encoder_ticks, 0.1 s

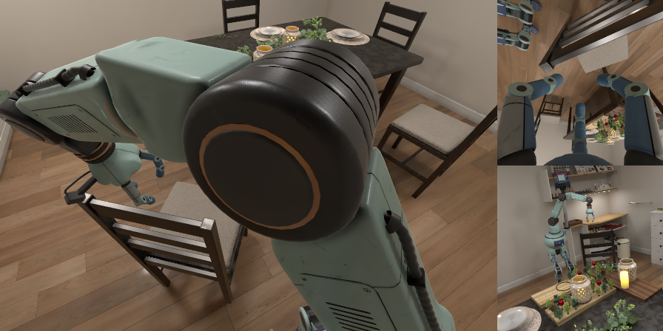R joints -44 23 80 -22 74 46, 422 313 315, 15 -22 -96, 99 10 13, 59, tips 0 -38 147, 32 19 147, -32 19 147. Torso joints 250. Base. Head -18 48. Camera 47 187 736, 64 -21 -74, -31 -95 0
1545,2311,2961,1796,2892,2573,59,0,-38,147,32,19,147,-32,19,147,250,0,0,2048,1842,2595

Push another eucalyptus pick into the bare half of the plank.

1547,2312,2959,1797,2892,2570,60,0,-38,147,33,19,147,-33,19,147,250,13,-7,2047,1842,2595
